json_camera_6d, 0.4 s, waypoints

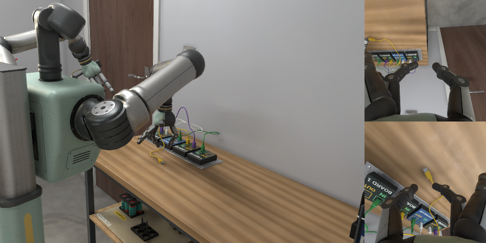R -78 95 1534, -5 95 30, -100 -5 0, 30, tips 0 -25 145, 23 102 129, 0 23 147, -23 103 129. L -375 -144 1679, 34 80 49, -52 -28 81, 29, tips 0 24 145, 23 -102 129, 0 -23 146, -23 -99 132. Base. Camera 1427, 4 -95 -30
{"right": {"position": [-0.078, 0.095, 1.534], "rotation": [-0.015, 0.304, -0.953, -0.999, -0.050, 0.000], "gripper": 0.030, "thumb": [0.000, -0.025, 0.145], "index": [0.023, 0.102, 0.129], "middle": [0.000, 0.023, 0.147], "ring": [-0.023, 0.103, 0.129]}, "left": {"position": [-0.375, -0.144, 1.679], "rotation": [-0.786, 0.527, -0.323, -0.519, -0.280, 0.807], "gripper": 0.029, "thumb": [0.000, 0.024, 0.145], "index": [0.023, -0.102, 0.129], "middle": [0.000, -0.023, 0.146], "ring": [-0.023, -0.099, 0.132]}, "base": [0.000, 0.000, 0.000]}

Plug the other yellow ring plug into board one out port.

{"right": {"position": [-0.082, 0.110, 1.535], "rotation": [-0.016, 0.302, -0.953, -0.999, -0.052, 0.000], "gripper": 0.030, "thumb": [0.000, -0.025, 0.145], "index": [0.023, 0.102, 0.129], "middle": [0.000, 0.022, 0.147], "ring": [-0.023, 0.103, 0.129]}, "left": {"position": [-0.374, -0.144, 1.678], "rotation": [-0.781, 0.535, -0.321, -0.522, -0.278, 0.807], "gripper": 0.029, "thumb": [0.000, 0.024, 0.145], "index": [0.023, -0.101, 0.130], "middle": [0.000, -0.022, 0.147], "ring": [-0.023, -0.103, 0.129]}, "base": [0.000, 0.000, 0.000]}
